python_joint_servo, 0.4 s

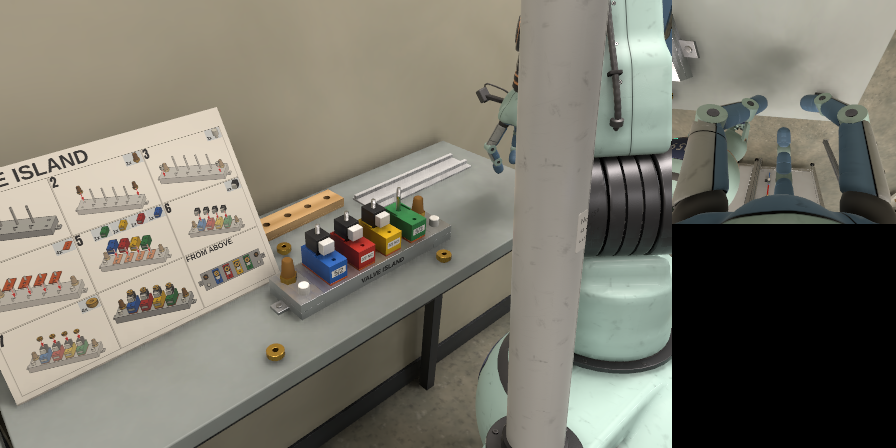R joints 46 19 117 12 37 59, 295 -305 100, 4 0 -100, -42 -91 -2, 44, tips 0 -30 146, 26 15 146, -26 15 146. Torso joints 280. Base. Camera -241 555 586, 66 -52 -54, -63 -78 -3
arm.servo_j([0.802, 0.338, 2.046, 0.213, 0.648, 1.036])
arm.gripper.move(0.044)
arm.move_thumb(0.000, -0.030, 0.146)
arm.move_index(0.026, 0.015, 0.146)
arm.move_middle(-0.026, 0.015, 0.146)
torso.move(0.280)
base.move(0.000, 0.000, 0.000)

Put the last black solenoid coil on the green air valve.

arm.servo_j([0.872, 0.416, 1.952, 0.185, 0.679, 1.889])
arm.gripper.move(0.045)
